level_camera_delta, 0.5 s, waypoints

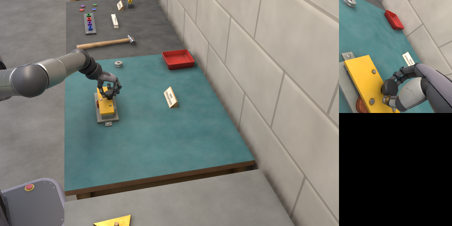R -223 763 1129, 0 100 -2, 88 1 47, 29, tips 10 17 104, 20 60 105, 4 59 105, -8 36 47. Base. Camera 830, 1 60 80, 100 -1 0

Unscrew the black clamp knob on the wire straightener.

R498498504502474499485t508533487i498481494m501483493r500500500 B500500500
